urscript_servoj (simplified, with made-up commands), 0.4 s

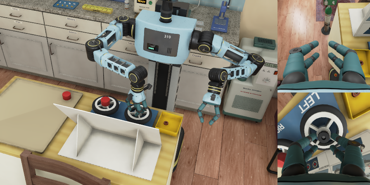R joints 86 17 -86 87 -94 93 -169, 475 -14 102, 0 -1 -100, 53 85 -1, 34, tips 19 -25 131, 19 25 131, -19 25 131, -19 -25 131. L joints -17 74 19 136 54 -70 131, 469 333 141, 65 -1 -76, -1 -100 0, 24, tips 19 20 130, 19 -21 131, -19 -20 131, -19 20 131. Torso joints 690. Base. Camera 1494 293 1112, -73 -21 -64, -31 95 4
right: servoj([1.5006, 0.2941, -1.5000, 1.5108, -1.6427, 1.6214, -2.9428])
right: rq_move(178)
right: set_thumb([0.019, -0.025, 0.131])
right: set_index([0.019, 0.025, 0.131])
right: set_middle([-0.019, 0.025, 0.131])
right: set_ring([-0.019, -0.025, 0.131])
left: servoj([-0.3025, 1.2863, 0.3245, 2.3684, 0.9360, -1.2213, 2.2925])
left: rq_move(200)
left: set_thumb([0.019, 0.020, 0.130])
left: set_index([0.019, -0.021, 0.131])
left: set_middle([-0.019, -0.020, 0.131])
left: set_ring([-0.019, 0.020, 0.131])
set_torso([0.690])
set_base([0.000, 0.000, 0.0000])

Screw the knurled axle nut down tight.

right: servoj([1.5008, 0.2942, -1.5002, 1.5115, -1.6430, 1.6211, -2.9448])
right: rq_move(201)
right: set_thumb([0.019, -0.019, 0.131])
right: set_index([0.019, 0.021, 0.131])
right: set_middle([-0.019, 0.020, 0.131])
right: set_ring([-0.019, -0.020, 0.131])
left: set_ring([-0.019, 0.021, 0.131])
